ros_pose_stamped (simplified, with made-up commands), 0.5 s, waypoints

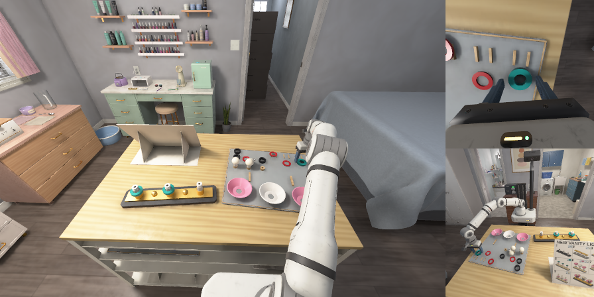R 730 -290 854, -1 0 -100, 9 -100 0, 68. Base. Camera 9 153 1514, 78 2 -63, 3 -100 0
pose: {position: {x: 0.7295, y: -0.2896, z: 0.8544}, orientation: {x: 0.999, y: 0.047, z: -0.003, w: 0.001}}
gripper: {position: 0.0675}
base: {forward: 0.0000, left: 0.0000, turn_left: 0.000}

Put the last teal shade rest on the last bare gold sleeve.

pose: {position: {x: 0.7299, y: -0.2895, z: 0.8452}, orientation: {x: 0.999, y: 0.049, z: -0.001, w: 0.004}}
gripper: {position: 0.0485}
base: {forward: 0.0001, left: 0.0000, turn_left: 0.001}
